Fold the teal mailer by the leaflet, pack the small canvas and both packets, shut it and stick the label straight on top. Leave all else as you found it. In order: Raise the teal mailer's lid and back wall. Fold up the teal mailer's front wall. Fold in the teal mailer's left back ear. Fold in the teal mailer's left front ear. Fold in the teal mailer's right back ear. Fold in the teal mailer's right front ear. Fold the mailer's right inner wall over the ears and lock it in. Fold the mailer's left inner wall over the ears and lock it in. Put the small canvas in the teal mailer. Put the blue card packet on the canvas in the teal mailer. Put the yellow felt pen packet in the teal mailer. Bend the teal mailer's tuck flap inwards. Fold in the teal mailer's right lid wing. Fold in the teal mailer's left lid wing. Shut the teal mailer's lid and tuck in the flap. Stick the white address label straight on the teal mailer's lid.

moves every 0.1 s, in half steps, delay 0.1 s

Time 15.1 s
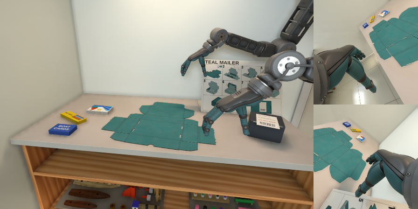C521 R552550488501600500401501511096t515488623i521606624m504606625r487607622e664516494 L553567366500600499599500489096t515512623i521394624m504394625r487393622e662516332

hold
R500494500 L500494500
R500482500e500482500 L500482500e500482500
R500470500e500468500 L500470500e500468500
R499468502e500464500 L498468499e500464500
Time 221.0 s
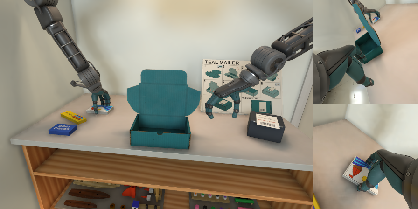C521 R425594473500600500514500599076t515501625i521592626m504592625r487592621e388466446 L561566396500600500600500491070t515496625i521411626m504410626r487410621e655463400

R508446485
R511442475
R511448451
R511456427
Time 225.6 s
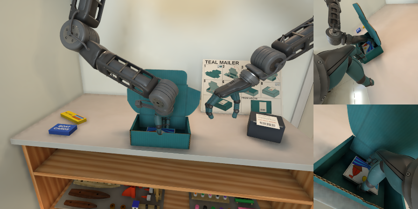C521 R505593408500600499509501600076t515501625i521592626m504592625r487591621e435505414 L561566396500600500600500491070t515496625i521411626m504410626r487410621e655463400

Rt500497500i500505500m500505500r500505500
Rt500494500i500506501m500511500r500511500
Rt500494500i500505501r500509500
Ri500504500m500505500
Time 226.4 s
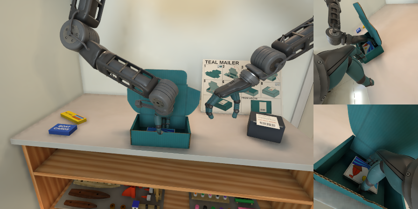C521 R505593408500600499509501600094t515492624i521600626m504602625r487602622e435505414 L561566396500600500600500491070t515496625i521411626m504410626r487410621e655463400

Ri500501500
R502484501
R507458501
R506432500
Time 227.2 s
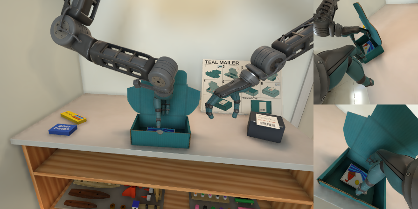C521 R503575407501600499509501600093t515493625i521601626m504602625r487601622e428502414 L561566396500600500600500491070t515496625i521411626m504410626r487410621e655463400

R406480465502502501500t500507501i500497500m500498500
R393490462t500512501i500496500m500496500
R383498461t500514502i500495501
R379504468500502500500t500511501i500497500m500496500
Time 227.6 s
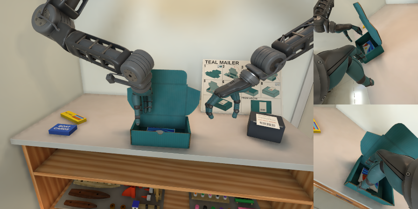C521 R483571400500600500510500600075t515505627i521591628m504598625r487600622e414495414 L561566396500600500600500491070t515496625i521411626m504410626r487410621e655463400

R379506477t500488498i500510497m500501500
R380506491500502500500i500511497
R380508506i500511497
R377510522500502500500
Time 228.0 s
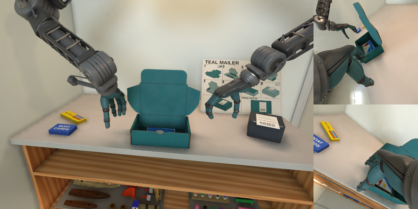C521 R458572396500600500511500599083t515498626i521594628m504598625r487600622e400484418 L561566396500600500600500491070t515496625i521411626m504410626r487410621e655463400

R372514534t500498499
R368518544500502500500t500499500i500507498
R369520550500502500500t500507501i500505499m500498500
R374518552502502501500t500499500i500505498m500501500
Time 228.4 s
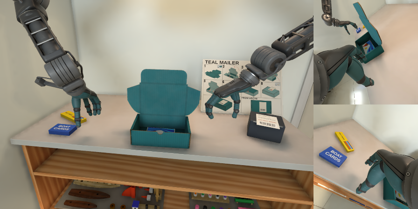C521 R431575404501600500513500599088t515495625i520596627m504598625r487599622e389470427 L561566396500600500600500491070t515496625i521411626m504410626r487410621e655463400

R384518550500502500500i501502499m500501500
R399516545500502500500t500496499
R414514537
R442510524499502502500i500504498
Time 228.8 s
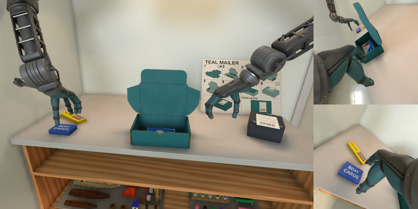C521 R408579414501600500514500599087t515495625i521595627m504599625r487599622e384460433 L561566396500600500600500491070t515496625i521411626m504410626r487410621e655463400

R474504512i500504498
Rt500503501i500507498m500499500
Rt500510502i500503499m500497500
Rt500516502i500499500m500495500
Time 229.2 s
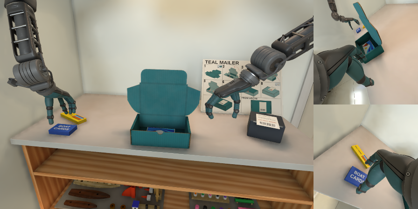C521 R403580416500600499515501599087t515496625i521596627m504599625r487599622e383457434 L561566396500600500600500491070t515496625i521411626m504410626r487410621e655463400

Rt500515501
hold
R502520501t500488498i500508498m500503500r500499500
R500554506500498500500t500485498i500509497
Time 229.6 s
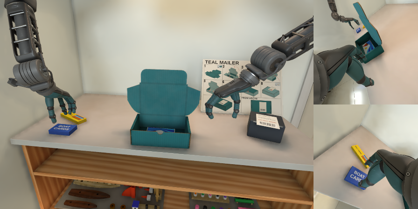C521 R403580416500600499515501599066t515511626i521590628m504594625r487599622e383458434 L561566396500600500600500491070t515496625i521411626m504410626r487410621e655463400

R502570507
R502558504
R500536500
R500522500t500501500i501507498
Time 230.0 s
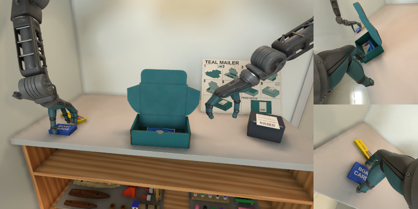C521 R403592417500600499514501599084t515497625i520595627m504598625r487599622e387467433 L561566396500600500600500491070t515496625i521411626m504410626r487410621e655463400

R500514500t500505501i500506499m500498500
Rt500499500i500505498m501500500
Ri500501499
R500500500t500502499i500497499m500495500r500495500
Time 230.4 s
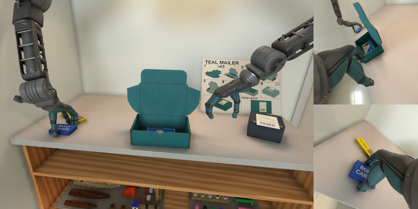C521 R403594417500600499514501599085t515498625i521600626m504597625r487599622e388469432 L561566396500600500600500491070t515496625i521411626m504410626r487410621e655463400

Rt500503500i500496500
Rt500504500i500496500r500495500
Rt500504500i500495500m500495500r500495500
Rm500495500r500495500
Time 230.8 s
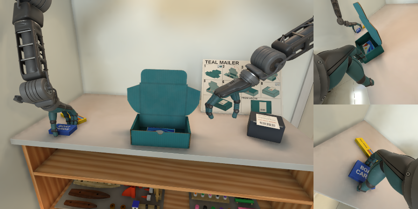C521 R403594417500600499514501599078t515501625i521595626m504592625r487593622e388469432 L561566396500600500600500491070t515496625i521411626m504410626r487410621e655463400

Rt500504500i500496500m500495500r500495500
Rt500504500i500496500m500495500r500495500
Rt500504500i500495500m500495500r500495500
Rt500504500i500496500m500495500r500495500
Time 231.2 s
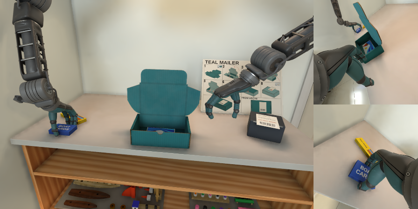C521 R403594417500600499514501599067t515506625i521589625m504586625r487587622e388469432 L561566396500600500600500491070t515496625i521411626m504410626r487410621e655463400

Rt500504500i500496500m500495500r500495500
Rt500504500i500495500m500495500r500495500
Rm500495500r500495500
Rt500499500i500495500m500501500r500495500
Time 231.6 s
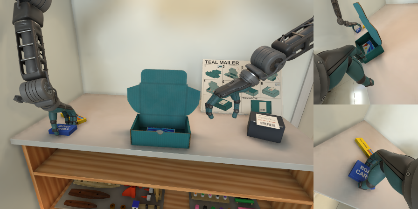C521 R403594417500600499514501599059t515509625i521584625m504581625r487581622e388469432 L561566396500600500600500491070t515496625i521411626m504410626r487410621e655463400

Ri500495500m500501500r500501500
Ri500495500r500501500
Ri501500500r500499500
Rt500508500i500497500m500497500r500499500
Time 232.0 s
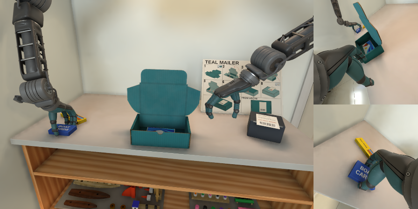C521 R403594417500600499514501599059t515507625i521580626m504582625r487581622e388469432 L561566396500600500600500491070t515496625i521411626m504410626r487410621e655463400

Rt500515499i500494499m500496499r500498500
Rt501519499i500491499m500494499r500497500
Ri500490499
Rt501518498i500488499m500494499
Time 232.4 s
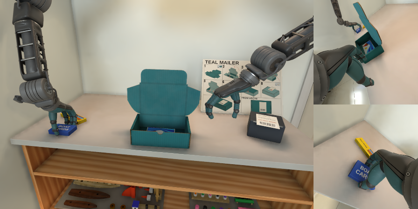C521 R403594417500600499514501599055t516510625i521580625m504580625r487580622e388469432 L561566396500600500600500491070t515496625i521411626m504410626r487410621e655463400

Rt500518498r500496499
hold
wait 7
R503480500
R506460500
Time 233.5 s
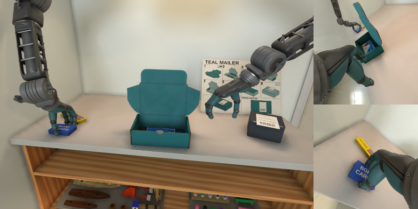C521 R403594417500600499514501599055t516509625i521579626m504579625r487579621e388469432 L561566396500600500600500491070t515496625i521411626m504410626r487410621e655463400

R510446495
R521444492
R541448483
R561456473501498498500
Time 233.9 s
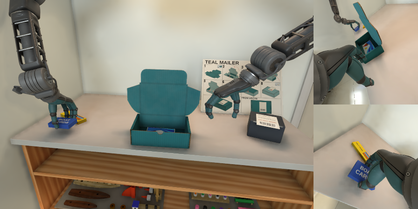C521 R405585416500600499514501599055t516509625i521579626m504579625r487579621e385462434 L561566396500600500600500491070t515496625i521411626m504410626r487410621e655463400

R581464462
R596468454500498500500
R610472450500496500500
R619474450
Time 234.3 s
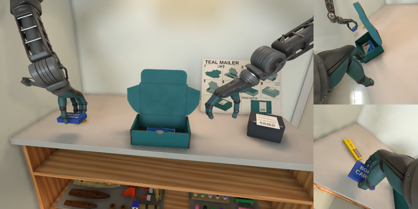C521 R421576409500600499513500599055t516509625i521579626m504579625r487579621e386464431 L561566396500600500600500491070t515496625i521411626m504410626r487410621e655463400

R624478452500498500500
R625482458500498500500
R623486467
R618488478500498500500
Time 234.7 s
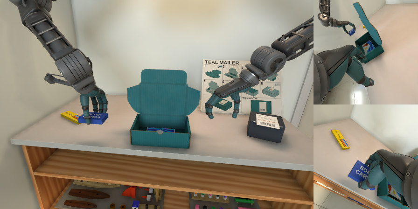C521 R446572399500600499511500599055t516509625i521579626m504579625r487579621e393476424 L561566396500600500600500491070t515496625i521411626m504410626r487410621e655463400

R614490494500498500500
R614496510
R618502524
R620506533t499519498i499489498m501495499r501497500
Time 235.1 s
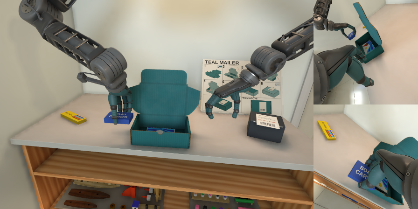C521 R471570397500600500509500600055t516509625i521579626m504579625r487579621e405488417 L561566396500600500600500491070t515496625i521411626m504410626r487410621e655463400

R616506541
R608508541
R589508535
R571506528
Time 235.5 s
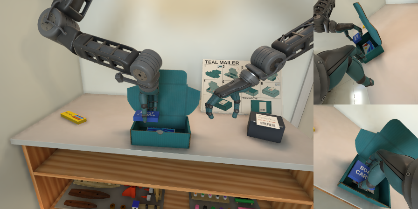C521 R495571404500600500509500600055t516509625i520579625m504579625r488579622e420498414 L561566396500600500600500491070t515496625i521411626m504410626r487410621e655463400

R539502516
hold
hold
hold
